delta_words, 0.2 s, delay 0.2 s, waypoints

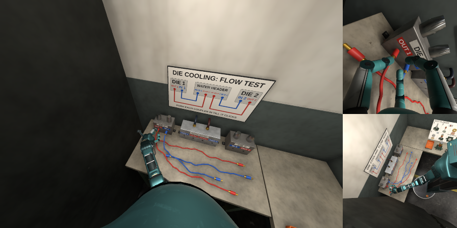R -123 772 510, 37 45 82, 88 -45 -15, 30, tips 0 -24 153, 20 11 152, -20 12 153. Base. Camera 851, 0 73 68, 100 0 0

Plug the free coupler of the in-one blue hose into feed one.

R right 71 up 4 near 62 tipnear 2 cw 17 tipleft 1 close 1t500501500i500500500m499501500 B500500500
